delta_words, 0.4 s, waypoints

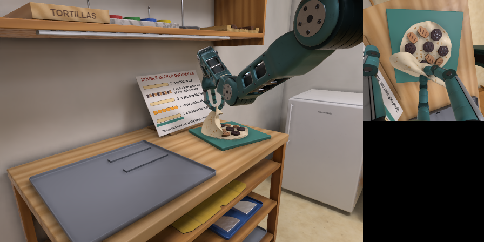R 153 253 1049, 22 98 -2, -5 -1 -100, 66, tips 0 -103 144, 8 5 151, -9 5 152. Base. Camera 384, -1 28 96, 100 3 0

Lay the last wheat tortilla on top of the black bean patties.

R right 62 down 14 away 5 tipnear 1 cw 6 tipright 10 close 15t500500500i492496496m509495495 B500500500
